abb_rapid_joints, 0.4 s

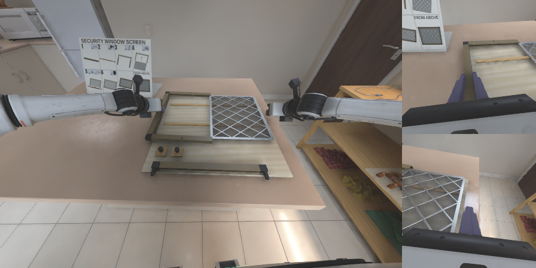R joints 104 61 -121 99 -137 41 73, 652 -381 930, 76 -9 -64, -12 -99 0, 0. L joints 96 33 -112 84 -131 39 75, 716 148 935, 75 -16 -64, -12 -99 10, 23. Torso joints 343. Base. Head -5 45. Camera 151 -7 1314, 70 -6 -71, -9 -100 0
T_ROB_R: MoveAbsJ [103.9,60.9,-121.3,98.8,-137.1,41.5,73.2], vmax, fine, tool0;
T_ROB_R: g_MoveTo 0.0;
T_ROB_L: MoveAbsJ [96.4,32.8,-112.1,84.3,-130.8,38.9,74.9], vmax, fine, tool0;
T_ROB_L: g_MoveTo 23.2;
Set_torso [342.7];
Set_base [0.0,0.0,0.0];
Set_head [-5.0,45.0];

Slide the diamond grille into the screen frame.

T_ROB_R: MoveAbsJ [103.5,60.9,-121.3,98.6,-137.7,41.2,73.7], vmax, fine, tool0;
T_ROB_R: g_MoveTo 0.1;
T_ROB_L: MoveAbsJ [97.6,31.9,-112.5,84.9,-130.2,39.5,75.9], vmax, fine, tool0;
T_ROB_L: g_MoveTo 0.2;
Set_torso [344.5];
Set_head [-4.8,45.0];
